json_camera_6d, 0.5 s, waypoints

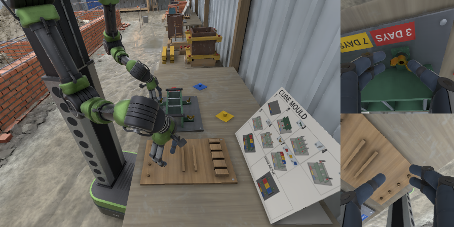R -11 144 617, 6 80 60, -65 49 -58, 39, tips 0 -29 145, 12 28 147, -12 28 146. L -70 -86 1115, 34 81 48, 32 -58 75, 37, tips 0 26 145, 12 -28 147, -12 -28 147. Base. Camera 1500, -6 -80 -60
{"right": {"position": [-0.011, 0.144, 0.617], "rotation": [0.761, 0.353, -0.544, -0.646, 0.491, -0.584], "gripper": 0.039, "thumb": [0.000, -0.029, 0.145], "index": [0.012, 0.028, 0.147], "middle": [-0.012, 0.028, 0.146]}, "left": {"position": [-0.070, -0.086, 1.115], "rotation": [-0.883, 0.099, 0.459, 0.322, -0.583, 0.746], "gripper": 0.037, "thumb": [0.000, 0.026, 0.145], "index": [0.012, -0.028, 0.147], "middle": [-0.012, -0.028, 0.147]}, "base": [0.000, 0.000, 0.000]}

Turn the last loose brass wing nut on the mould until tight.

{"right": {"position": [-0.010, 0.145, 0.617], "rotation": [0.761, 0.354, -0.544, -0.646, 0.492, -0.584], "gripper": 0.039, "thumb": [0.000, -0.028, 0.145], "index": [0.012, 0.029, 0.147], "middle": [-0.012, 0.028, 0.146]}, "left": {"position": [-0.069, -0.060, 1.081], "rotation": [-0.881, 0.101, 0.462, 0.323, -0.585, 0.744], "gripper": 0.041, "thumb": [0.000, 0.031, 0.145], "index": [0.012, -0.028, 0.147], "middle": [-0.012, -0.028, 0.147]}, "base": [0.000, 0.000, 0.000]}
